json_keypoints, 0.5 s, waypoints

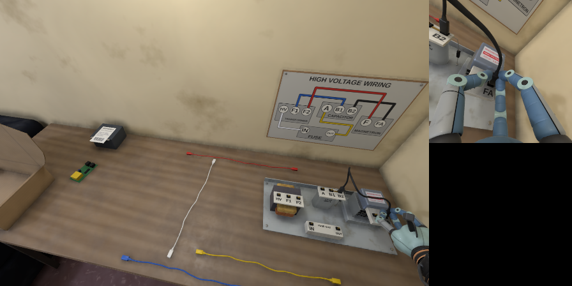R 381 -343 134, 90 -22 -38, -22 -97 5, 6, tips 0 -23 145, 9 -3 147, 1 -1 144. Base. Head 3 44. Camera 53 216 744, 72 4 -70, 5 -100 0
{"arm": {"points": [273.3, -316.1, 179.3, 384.1, -329.7, 133.2, 378.3, -355.5, 134.5], "thumb": [0.0, -23.2, 144.7], "index": [9.0, -2.7, 146.7], "middle": [1.0, -0.7, 143.6]}, "base": [0.0, 0.0, 0.000], "head": [0.053, 0.769]}

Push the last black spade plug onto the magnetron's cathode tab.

{"arm": {"points": [274.2, -316.4, 179.2, 389.1, -308.9, 130.4, 373.6, -377.6, 134.3], "thumb": [0.0, 12.6, 120.7], "index": [-37.9, -22.1, 92.4], "middle": [37.6, -21.8, 94.3]}, "head": [0.055, 0.771]}
